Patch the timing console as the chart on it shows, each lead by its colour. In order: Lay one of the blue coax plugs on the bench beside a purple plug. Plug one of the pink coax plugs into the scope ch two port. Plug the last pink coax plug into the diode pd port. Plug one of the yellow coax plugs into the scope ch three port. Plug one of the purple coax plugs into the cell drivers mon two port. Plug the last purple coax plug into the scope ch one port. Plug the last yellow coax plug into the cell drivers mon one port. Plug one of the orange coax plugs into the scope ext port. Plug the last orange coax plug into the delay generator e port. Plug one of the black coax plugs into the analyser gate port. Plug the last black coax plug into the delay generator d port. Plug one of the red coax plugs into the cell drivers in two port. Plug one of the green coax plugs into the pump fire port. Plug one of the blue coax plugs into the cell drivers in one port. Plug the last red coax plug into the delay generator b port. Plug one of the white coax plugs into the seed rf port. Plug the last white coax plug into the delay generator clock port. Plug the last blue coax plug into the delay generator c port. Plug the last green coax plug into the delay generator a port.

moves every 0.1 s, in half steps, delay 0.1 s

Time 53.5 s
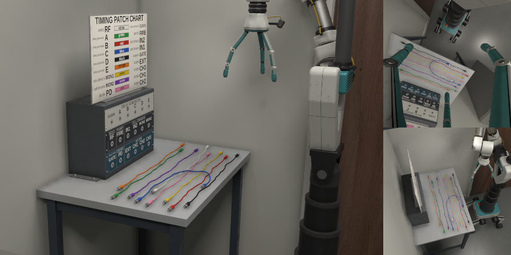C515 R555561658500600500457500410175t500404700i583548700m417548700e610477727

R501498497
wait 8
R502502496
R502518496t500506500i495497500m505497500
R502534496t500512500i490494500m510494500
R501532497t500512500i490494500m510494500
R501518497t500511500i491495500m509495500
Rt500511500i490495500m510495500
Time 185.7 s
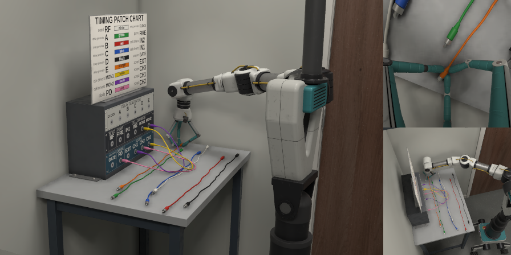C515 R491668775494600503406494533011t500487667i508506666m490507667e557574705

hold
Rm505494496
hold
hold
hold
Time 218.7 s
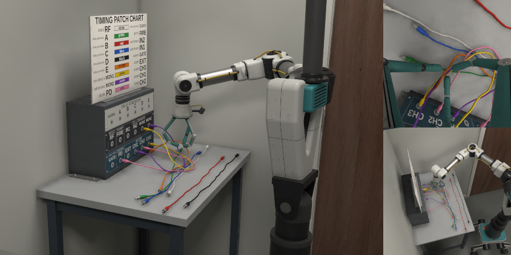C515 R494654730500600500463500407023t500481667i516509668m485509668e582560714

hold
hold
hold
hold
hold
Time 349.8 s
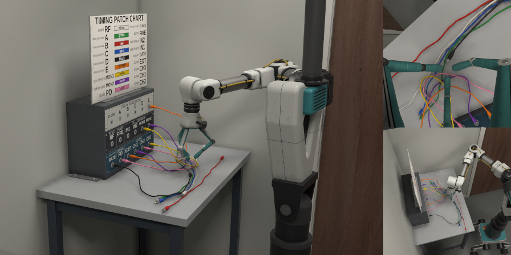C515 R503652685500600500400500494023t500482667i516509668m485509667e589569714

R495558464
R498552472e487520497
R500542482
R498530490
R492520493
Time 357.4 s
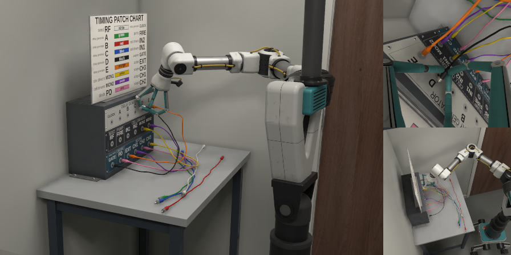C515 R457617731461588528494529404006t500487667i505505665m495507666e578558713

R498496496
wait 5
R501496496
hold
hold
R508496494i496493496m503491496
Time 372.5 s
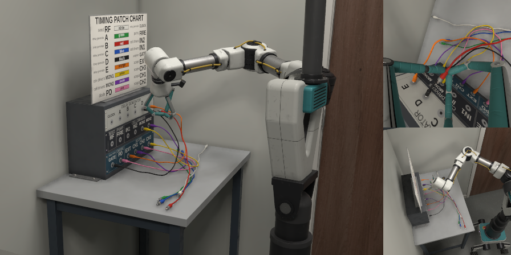C515 R476618721507585553464551422005t500489666i505506666m496507666e560551706

R461548469518454500500
R460550473517456502500
R462552483514462502500
R461552496511468502500
R463552513507480501500
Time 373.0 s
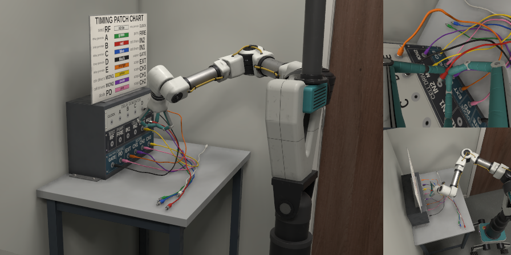C515 R467627716489577562490562422005t500489666i505506666m496507666e558555706

R465552525
R469544529502496501500
R476536527
R486522517
R493510508
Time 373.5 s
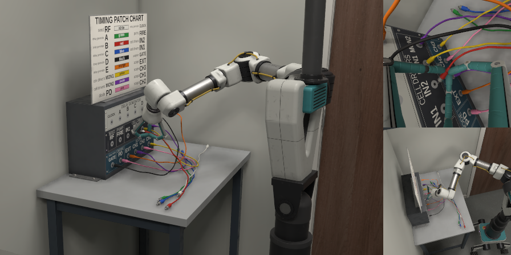C515 R459638721483575563497564423005t500489666i505506666m496507666e556561705

hold
hold
hold
hold
hold
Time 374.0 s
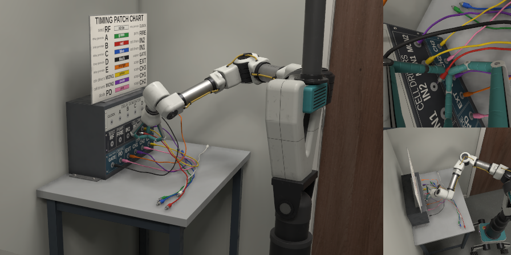C515 R458639722482575563497564423005t500489666i505506666m496507666e555562705

hold
hold
hold
hold
R500496497
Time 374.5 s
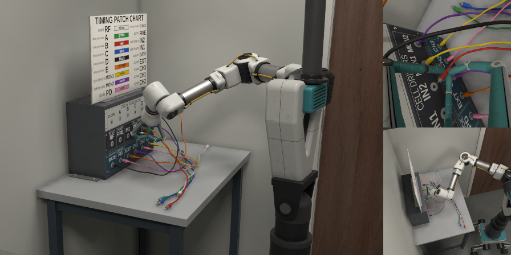C515 R458639722482575563497564423005t500489666i505506666m496507666e555562705

R496494499t500511494i492492494m509490493
R493494499t500510495i493493495m507491494
R489494501t500509496i495494496m506492495
R487494499t500508497m505492496
R489494498i496495497m504493496
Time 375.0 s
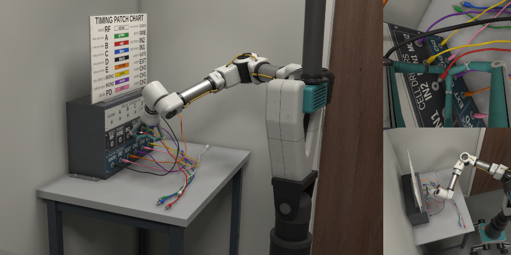C515 R457639723482575563497564423006t500489666i505506666m496507666e555562705

R487494497
R490492496i497495497m503493496
R491490498t500508497
R495488496502500501500t500507497m503493497e498492499
R497484497502498504500
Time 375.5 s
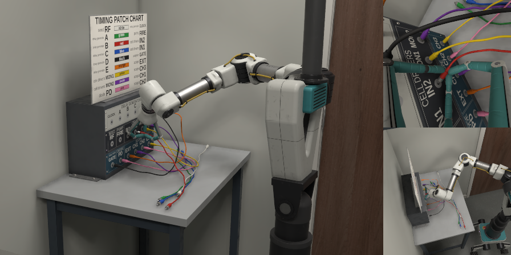C515 R455638723482575563497564423006t500489667i506506666m495508667e553562704

R498484493t500508496i496495497m503492496
R498484490502496504500t500509495i494495496m504492495
R496488486t500510495i493495496m504491495
R495490482502494501500
R493494481504490498500
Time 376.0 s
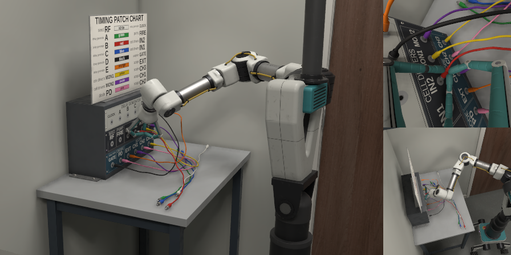C515 R454636722480574564497565424007t500489667i507506666m496508667e554561704

R493498481505486497500
R493500483507482504500
R493500486506482508500
R497500492506486508500
R497500495
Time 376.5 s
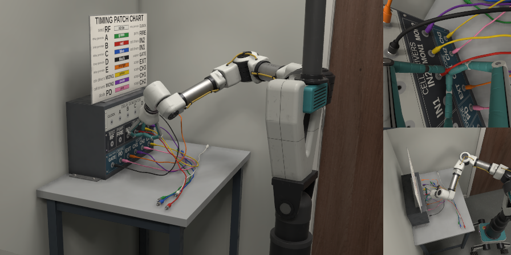C515 R453636720473572564503568426007t500489667i506507666m496508667e555561705

hold
hold
hold
hold
hold
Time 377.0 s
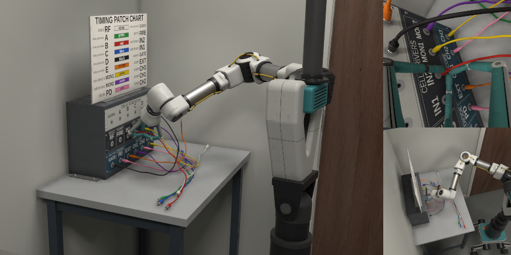C515 R453636719469570565504569428007t500489667i506507666m496508667e557562706

hold
hold
hold
hold
hold
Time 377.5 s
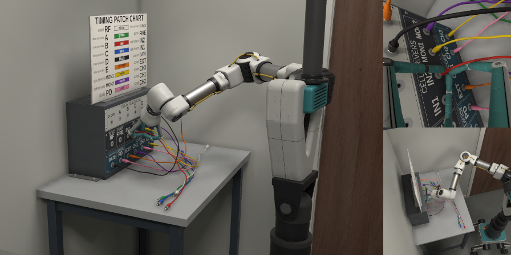C515 R453636719469570565504569428007t500489667i506507666m496508667e557562706

R494500492t500515492i488489491m512488490
R491502492t500522485i480484483m520483482
R488502492t500523484i478483481m522482480
R485502493t500523484
R484502494
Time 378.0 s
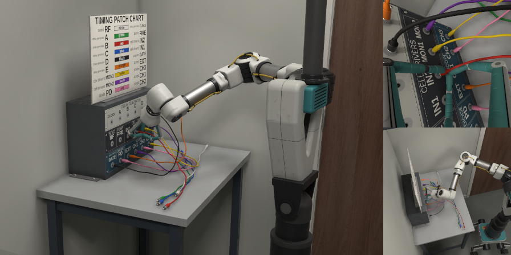C515 R452636720470570565504569428006t500489666i506507666m497508666e556562705

R481502494
R480502496
R480502496
hold
hold
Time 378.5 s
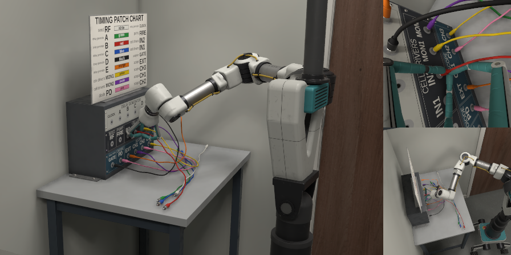C515 R451636720470570565503569428006t500490665i505507666m497508666e555562705

R482502493
Rt500522486
hold
hold
R485502493t500520488i480484484m519484484
R489502491t500509495i492491492m507491492
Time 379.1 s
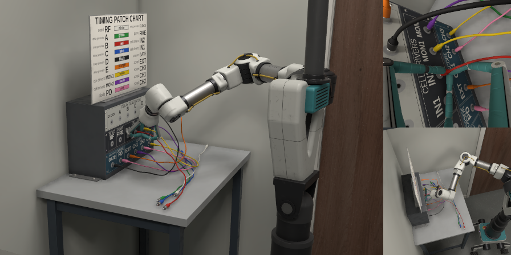C515 R451636720469570565503569428006t500490664i505507666m497508666e555562705

R494502489t500497501i505499499m493499499
R496500489t500492503i510502502m488502502
R503498487498502499500t500493503i511502502m488502502
R510494485498504499500t500495502i508502502m488502503
R516488482496510502500i502501501m490501503
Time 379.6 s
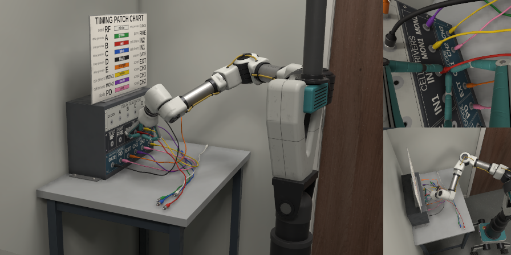C515 R450637719469570564504569427018t500482667i514508667m492509665e555562705

R521480476493516502500t500501500m491500502
R527466466486524501500i499500500m494500502e498482499
R534456452482528500500m501500500e491474495
R535452435476526497500m504500500e495470496
R540458418473518495500m504500499e503476500
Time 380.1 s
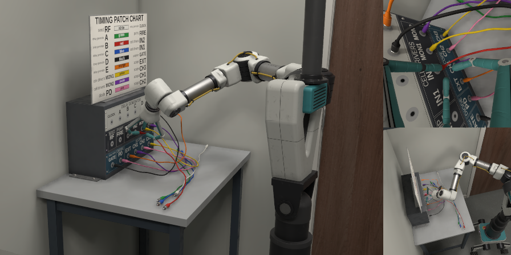C515 R455633714476574563494563423026t500482668i516509668m480509668e555560705

R541476398471498493500e512484505
R542498382473480492500e521496510
R536516370474464490500e521502510
R529528363474454488500e515506507
R523534358475446486500
